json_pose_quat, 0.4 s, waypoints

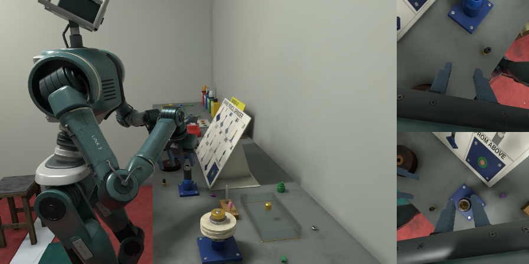R 375 -46 915, 21 39 -90, 87 -50 -1, 29. L 295 80 854, 25 -44 -86, -87 -50 0, 41. Base. Camera 356 -1069 1320, 6 96 -28, 100 -7 -3
{"right": {"position": [0.375, -0.046, 0.915], "rotation": [0.118, -0.843, -0.488, -0.192], "gripper": 0.029}, "left": {"position": [0.295, 0.080, 0.854], "rotation": [0.130, 0.836, -0.484, 0.226], "gripper": 0.041}, "base": [0.000, 0.000, 0.000]}

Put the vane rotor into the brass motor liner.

{"right": {"position": [0.373, -0.048, 0.920], "gripper": 0.030}, "left": {"position": [0.295, 0.080, 0.853]}}
